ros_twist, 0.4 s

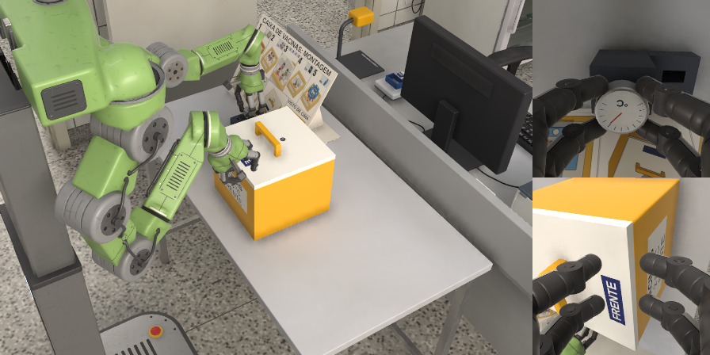R 383 -57 270, 49 23 -84, -87 7 -49, 28, tips 18 -22 147, 18 22 146, -18 22 146, -18 -22 147. L 620 325 110, 0 -1 -100, -1 100 -1, 19, tips 19 18 146, 18 -17 146, -18 -18 146, -18 19 146. Base. Camera -187 -1109 1355, 38 62 -68, 86 -51 1

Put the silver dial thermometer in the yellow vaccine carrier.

right_twist: {linear: {x: 0.000, y: 0.000, z: 0.000}, angular: {x: 0.00, y: 0.00, z: 0.00}}
right_gripper: {position: 0.028}
right_thumb: {thumb_x: 0.000, thumb_y: 0.000, thumb_z: 0.000}
right_index: {index_x: 0.000, index_y: 0.000, index_z: 0.000}
right_middle: {middle_x: 0.000, middle_y: 0.000, middle_z: 0.000}
right_ring: {ring_x: 0.000, ring_y: 0.000, ring_z: 0.000}
left_twist: {linear: {x: -0.002, y: -0.002, z: 0.032}, angular: {x: 0.00, y: 0.00, z: 0.00}}
left_gripper: {position: 0.004}
left_thumb: {thumb_x: 0.000, thumb_y: 0.000, thumb_z: 0.000}
left_index: {index_x: 0.000, index_y: 0.000, index_z: 0.000}
left_middle: {middle_x: 0.000, middle_y: 0.000, middle_z: 0.000}
left_ring: {ring_x: 0.000, ring_y: 0.000, ring_z: 0.000}
cmd_vel: {linear: {x: 0.000, y: 0.000}, angular: {z: 0.000}}
